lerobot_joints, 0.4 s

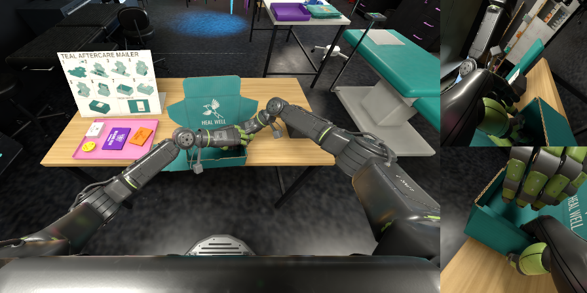R joints 61 26 -74 59 102 -64 -73, 535 -105 832, 0 0 -100, -5 100 0, 6, tips 16 46 123, 21 66 125, 4 68 124, -12 68 121, -28 68 110. L joints 33 22 -49 95 77 -40 -57, 466 -73 914, 31 -48 -82, -1 86 -51, 22, tips 15 -28 124, 21 -65 126, 4 -66 125, -12 -66 122, -28 -68 109. Torso joints 472. Base. Head 0 54. Camera 96 0 1430, 58 0 -81, 0 -100 0
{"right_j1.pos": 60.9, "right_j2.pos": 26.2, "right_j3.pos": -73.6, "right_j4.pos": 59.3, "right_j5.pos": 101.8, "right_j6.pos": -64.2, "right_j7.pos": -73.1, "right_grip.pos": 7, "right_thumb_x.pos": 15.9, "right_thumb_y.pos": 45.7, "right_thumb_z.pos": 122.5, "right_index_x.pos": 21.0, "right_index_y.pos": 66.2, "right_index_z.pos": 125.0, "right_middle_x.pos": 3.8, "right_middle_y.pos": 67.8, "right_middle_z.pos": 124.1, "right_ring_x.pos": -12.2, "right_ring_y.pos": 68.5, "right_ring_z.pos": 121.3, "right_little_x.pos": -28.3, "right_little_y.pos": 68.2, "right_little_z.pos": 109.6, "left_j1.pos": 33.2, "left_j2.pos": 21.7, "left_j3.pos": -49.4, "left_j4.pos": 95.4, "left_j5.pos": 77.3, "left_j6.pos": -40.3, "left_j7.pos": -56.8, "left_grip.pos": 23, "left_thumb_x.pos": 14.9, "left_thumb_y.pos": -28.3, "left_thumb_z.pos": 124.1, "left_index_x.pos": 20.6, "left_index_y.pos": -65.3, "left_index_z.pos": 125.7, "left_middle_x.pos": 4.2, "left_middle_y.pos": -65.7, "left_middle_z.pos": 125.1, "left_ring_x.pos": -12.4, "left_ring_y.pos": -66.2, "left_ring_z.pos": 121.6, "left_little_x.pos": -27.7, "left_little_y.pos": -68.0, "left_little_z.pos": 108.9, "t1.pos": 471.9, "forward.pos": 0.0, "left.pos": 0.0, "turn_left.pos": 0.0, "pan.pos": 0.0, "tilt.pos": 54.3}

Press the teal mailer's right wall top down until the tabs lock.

{"right_j1.pos": 60.8, "right_j2.pos": 26.2, "right_j3.pos": -73.7, "right_j4.pos": 59.1, "right_j5.pos": 101.7, "right_j6.pos": -64.2, "right_j7.pos": -73.3, "right_grip.pos": 0, "right_thumb_x.pos": 16.7, "right_thumb_y.pos": 49.8, "right_thumb_z.pos": 121.2, "right_index_x.pos": 20.5, "right_index_y.pos": 62.9, "right_index_z.pos": 124.5, "right_middle_x.pos": 3.8, "right_middle_y.pos": 66.2, "right_middle_z.pos": 123.5, "right_ring_x.pos": -12.2, "right_ring_y.pos": 68.4, "right_ring_z.pos": 121.3, "right_little_x.pos": -28.6, "right_little_y.pos": 68.0, "right_little_z.pos": 109.5, "left_j1.pos": 31.3, "left_j2.pos": 20.7, "left_j3.pos": -49.8, "left_j4.pos": 91.5, "left_j5.pos": 80.2, "left_j6.pos": -38.7, "left_j7.pos": -63.0, "left_grip.pos": 23, "left_thumb_x.pos": 14.9, "left_thumb_y.pos": -29.0, "left_thumb_z.pos": 123.9, "left_index_x.pos": 20.5, "left_index_y.pos": -65.9, "left_index_z.pos": 125.3, "left_middle_x.pos": 4.2, "left_middle_y.pos": -65.7, "left_middle_z.pos": 125.1, "left_ring_x.pos": -12.4, "left_ring_y.pos": -66.3, "left_ring_z.pos": 121.6, "left_little_x.pos": -27.7, "left_little_y.pos": -68.0, "left_little_z.pos": 108.8, "t1.pos": 471.8, "forward.pos": 0.0, "left.pos": 0.0, "turn_left.pos": 0.0, "pan.pos": 0.0, "tilt.pos": 54.3}
